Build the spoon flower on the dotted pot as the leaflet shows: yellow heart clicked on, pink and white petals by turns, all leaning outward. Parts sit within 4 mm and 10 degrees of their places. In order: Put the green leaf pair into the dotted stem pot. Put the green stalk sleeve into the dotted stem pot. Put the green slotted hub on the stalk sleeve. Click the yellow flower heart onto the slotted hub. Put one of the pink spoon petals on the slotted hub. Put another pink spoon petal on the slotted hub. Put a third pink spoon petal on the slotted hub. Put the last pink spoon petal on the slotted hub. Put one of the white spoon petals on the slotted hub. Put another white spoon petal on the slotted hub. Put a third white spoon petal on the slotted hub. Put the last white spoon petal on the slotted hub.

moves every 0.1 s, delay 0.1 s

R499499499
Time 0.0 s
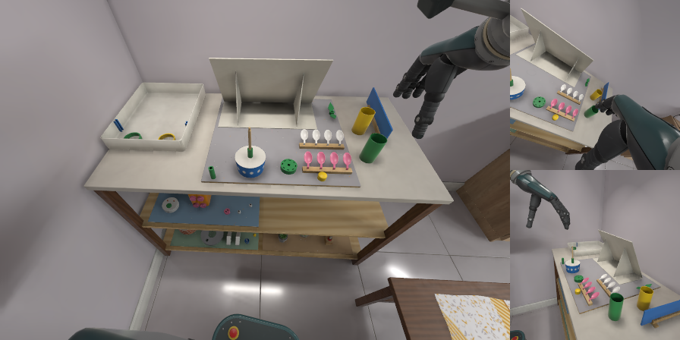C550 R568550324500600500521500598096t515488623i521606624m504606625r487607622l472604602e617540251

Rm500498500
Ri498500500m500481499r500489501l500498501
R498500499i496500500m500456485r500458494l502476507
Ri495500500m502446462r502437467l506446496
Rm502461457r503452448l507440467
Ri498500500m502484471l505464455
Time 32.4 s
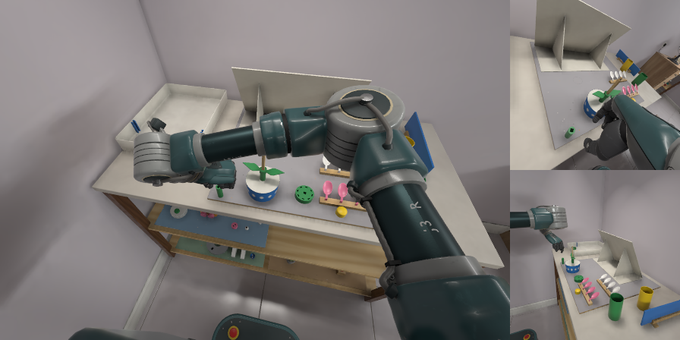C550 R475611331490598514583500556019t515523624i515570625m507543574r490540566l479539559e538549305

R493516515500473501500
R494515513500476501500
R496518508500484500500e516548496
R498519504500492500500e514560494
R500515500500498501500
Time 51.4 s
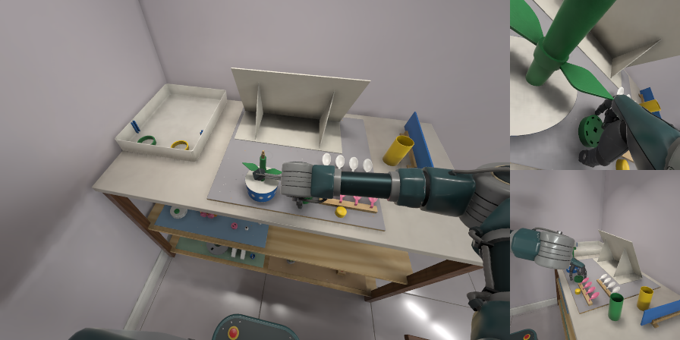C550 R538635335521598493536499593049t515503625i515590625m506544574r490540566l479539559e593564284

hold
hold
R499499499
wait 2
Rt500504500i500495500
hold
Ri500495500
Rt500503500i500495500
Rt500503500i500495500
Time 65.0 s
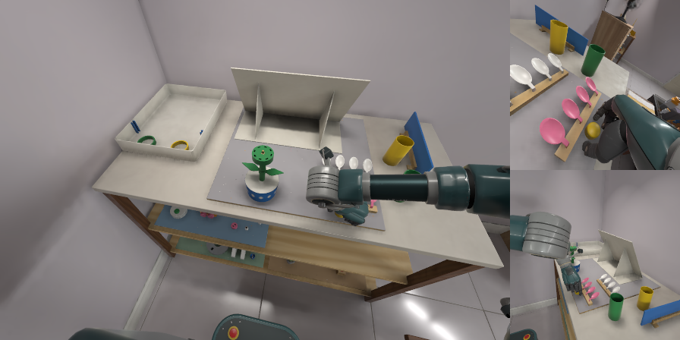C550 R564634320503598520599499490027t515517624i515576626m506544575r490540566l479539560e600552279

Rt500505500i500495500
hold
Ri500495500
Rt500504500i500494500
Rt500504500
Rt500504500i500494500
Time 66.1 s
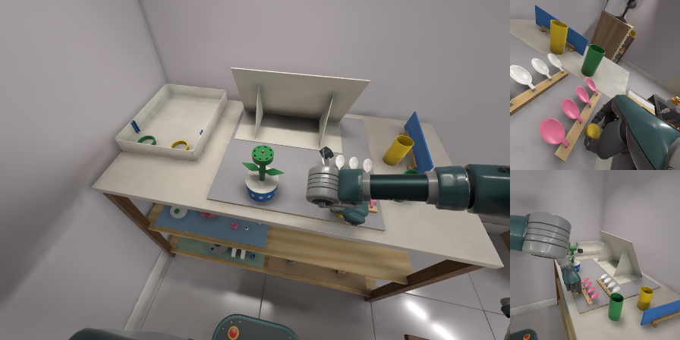C550 R564634320503598520599499490012t515527624i516564625m506544573r490540565l479539558e600552279

Ri507460477m500500497r500500497l501500497
Ri507460477m500500497r500500497
Rm500500497l501501498
Rt506541479i508458476m500500497r500500497l500500498
hold
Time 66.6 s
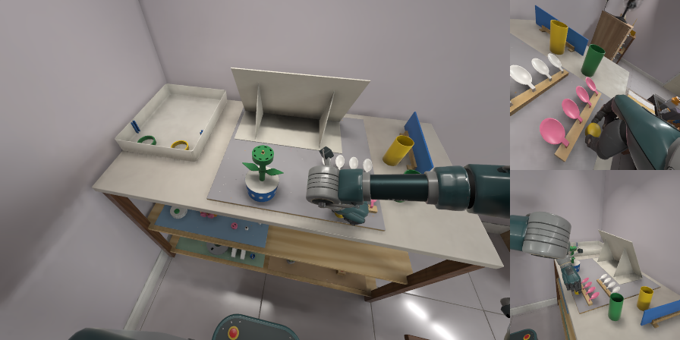C550 R564634320503598520599499490010t515529624i515565625m506544569r491540561l479540555e601552279

Rt506540480m500500497r499500497l500500498
R499499499
R499491499m500500497r500501498l500501498
R498482500500499499500
R490472503500495499500
R481467506500491500500m500501499r499501499l500501499
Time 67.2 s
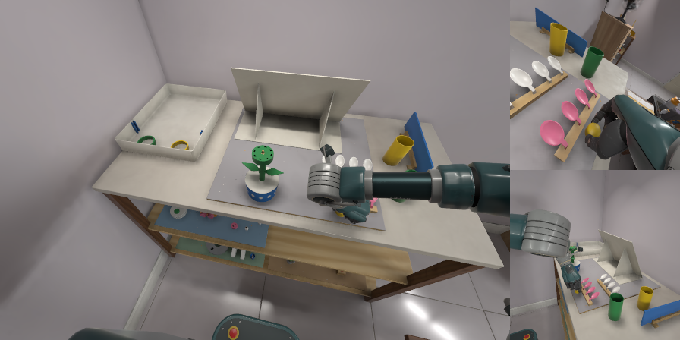C550 R563630320503598520600499490010t515529624i515565625m507544564r491540557l479540552e601549278

R471463510501486500500e489477509
R466463511500483500500
R463462512500481500500r500502499l500501500
R463463512500481500500
R463463513500481500500
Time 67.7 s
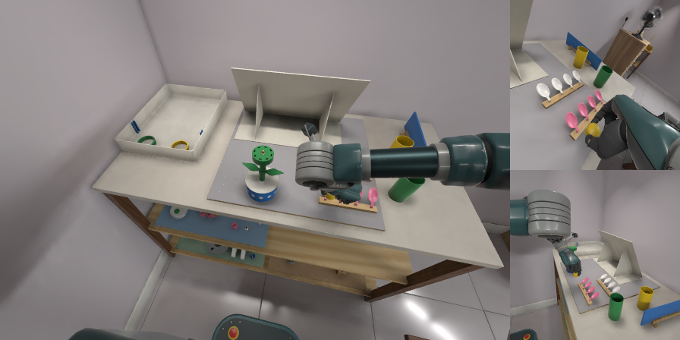C550 R548611326497598520599499517011t515529624i515565625m507545563r490542556l478542551e594538283

R462463513500481500500
R462462513500480500500
R462463513500480500500
R462463513501481500500
R462464513501481500500
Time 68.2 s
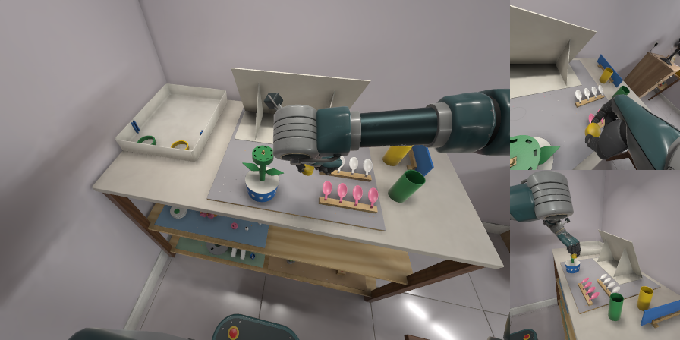C550 R532595332492598518589499546011t515529624i515565625m507545563r490543556l478542551e588529286

R460467513500480500500
R458473514500479501500
R460489514500479501500
R465505512501482500500
R477517507500488500500e490509509
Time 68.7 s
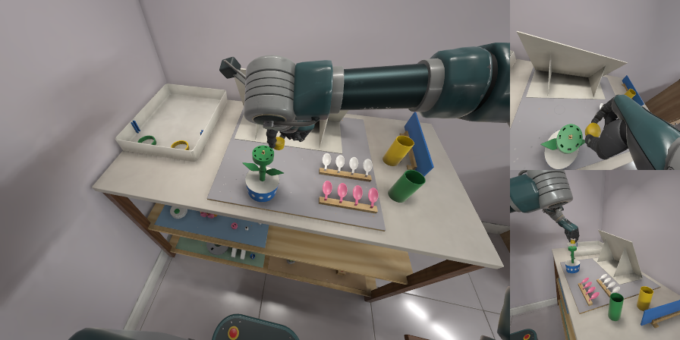C550 R512581339485598514568499574011t515529624i515565625m507545563r490543556l478542551e580522290

R488519503e495508506
R497512500501498501500
hold
hold
hold
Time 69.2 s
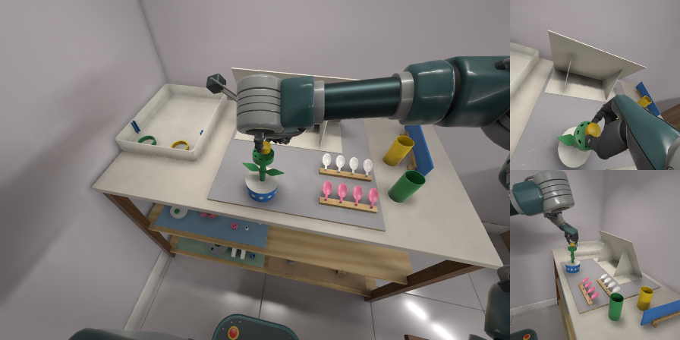C550 R506587341484598513559499581011t515529624i515565625m507545563r490543556l478542551e577525292

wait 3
R498501499
R496502500500500499500
R496504500
R497505500501500499500
R498506499
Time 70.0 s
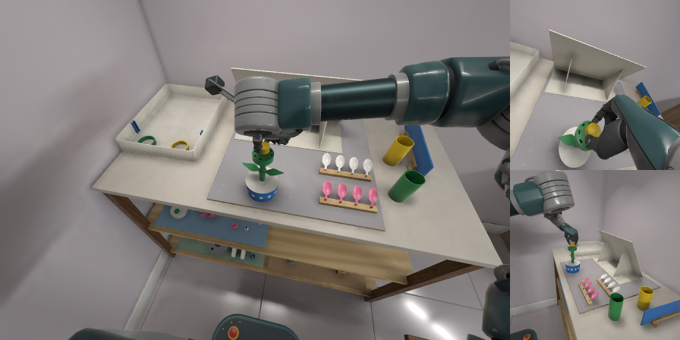C550 R505588342484598513559498581011t515529624i515565625m507545563r490543556l478542551e576526293

R499505499
R499505499
R499505499
R499500499
hold
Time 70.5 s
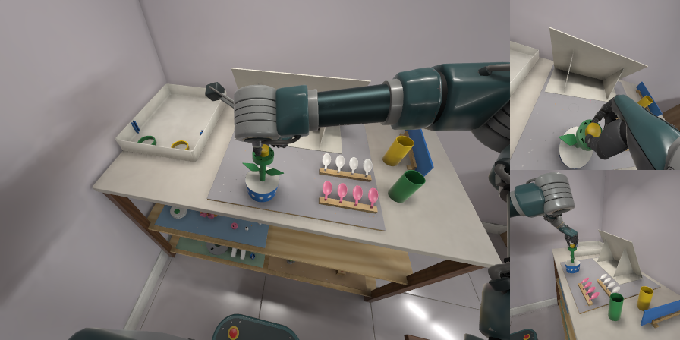C550 R505590342484598514559497581011t515529624i515565625m507545563r490543556l478542551e576527293

hold
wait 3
R499502499
R499504499
R499506499
R498508499
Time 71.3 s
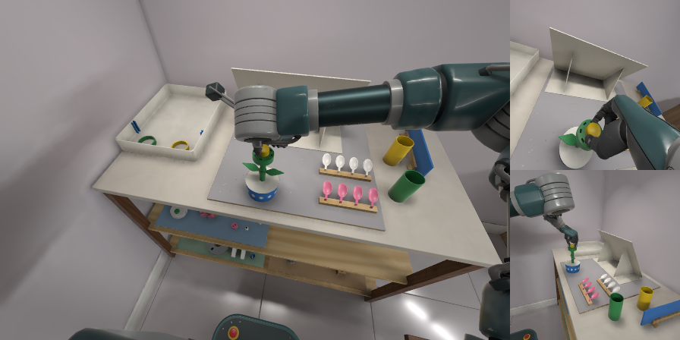C550 R505590342484598515559497581011t516529624i515565625m507545563r490543556l478542551e576527294

R499509499
R499511499
hold
hold
R499506499t503532487i506466485
R499503499t501512497i502488497
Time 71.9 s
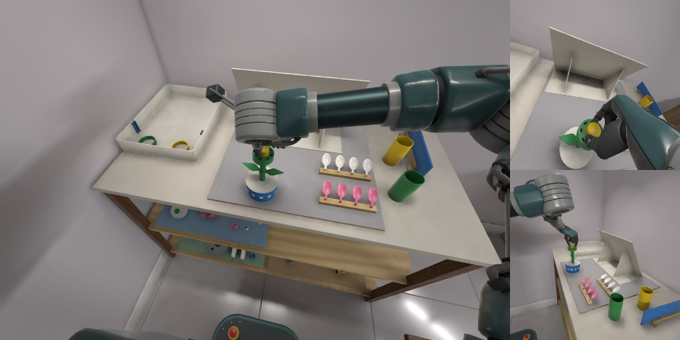C550 R505591343484598515559497581011t516529624i515565625m507545563r490543556l478542551e576528294

R499501499t500499500i500501500
R499500499t500499500i500501500
R498499499t500499500i500502500
R498498499t500499500i500502500
R499493499t500494500i500505500m500500502r500499501l500499501
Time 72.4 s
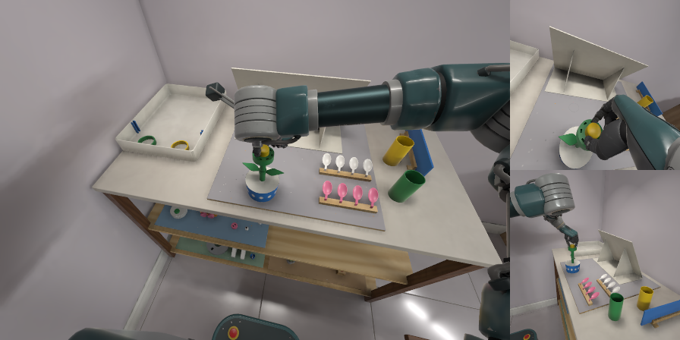C550 R505590342485598514559498581015t516526624i515567625m507545563r490543556l478542551e576527293

R499486499t500489500i500511500m500499505r500499502
R499479499t500491500i500508500m500500506r500498506l501498505
R499477499m500500506r500499504l501499503
R499484499m500500505l501499505
Rm500499504r500500502l500499504
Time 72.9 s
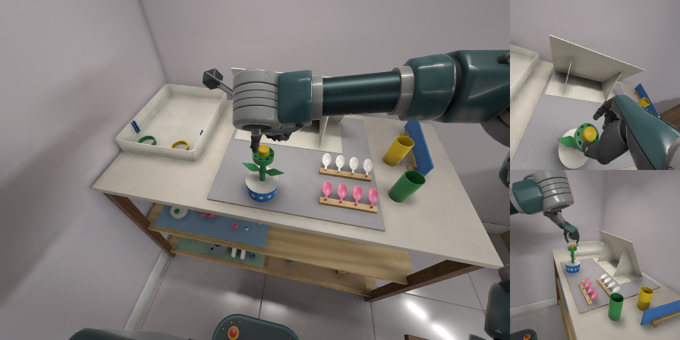C550 R505583342484598514559498581030t516516624i515577626m507544570r490541561l478540555e576524292

Rl500499504
Rr500500502
Rm500500501r500500502
Rr500500502
R500500499499500500500t500502501i500497500r500500503
R507500500496498501500t500508501i500492500
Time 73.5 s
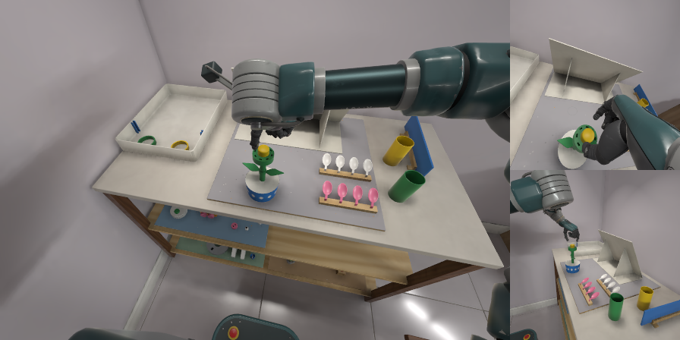C550 R505582342484598514559498581030t516516624i515577626m507543574r490541565l478539559e576523292

R516502502492495503500t500512500i500488500
R527508503486492505500t500505500i500495500
R535516505482490507500t500512497i501488497m500500499r500500499l501500499
R540524506479489507500t499501500i499497500m499500500r500499500l501500500
R541530506478488506500t500503499i500497499
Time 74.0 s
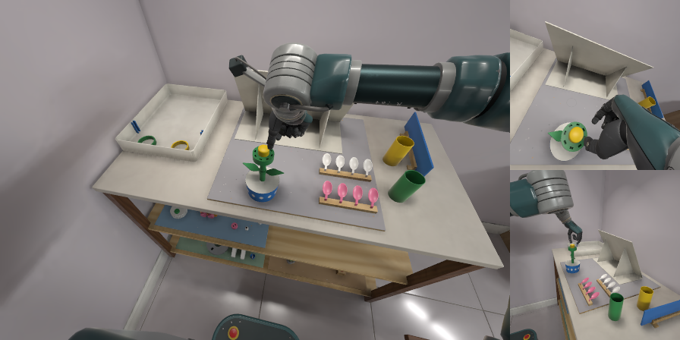C550 R515585342478597495550516585013t516527624i516565625m507543574r490541566l479539559e587528287

R541534505478488505500t502517494i503483494m500500498r500500498l500501499
R540536505478488505500t500500501i500501501m500500501r500501500l500500501
R540537505478488504500t500504500i500498500m501500500r500500499l500501500
R540537505478487503500t499491503i498510503m500500501r500500501l500500501
R539538505478487503500
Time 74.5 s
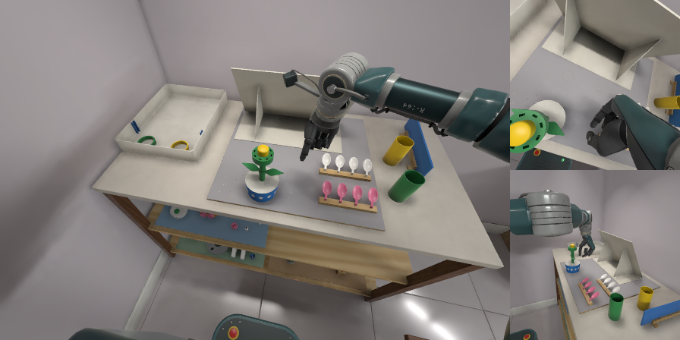C550 R538604344474583450528556578001t516535623i516558624m507543574r490540565l479540559e595544284

R538538505479488502500
R533536504481490501500
R526533503485491500500
R515528501491494500500
R506522499
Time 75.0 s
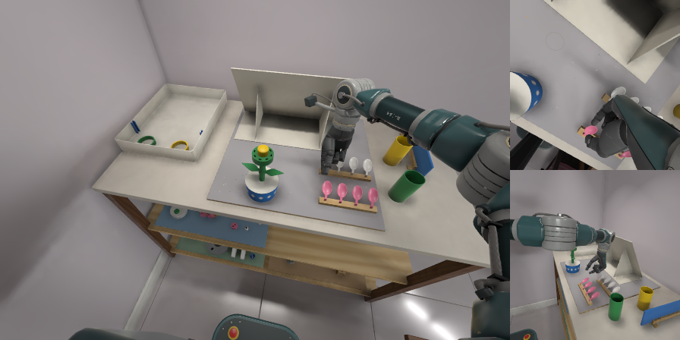C551 R555621344483560422513580559009t515529624i516563625m506543574r490540566l479539560e585556291

R501512499
R500504499500500499500
hold
hold
hold
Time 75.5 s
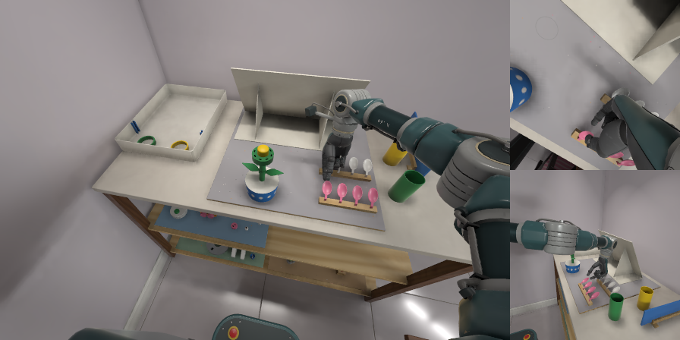C551 R557625344484559421513581557009t515529624i516563625m506543574r490540566l479539560e584558291

R499503492
R499507485
R498510482
R497508485500501500500
R497505491
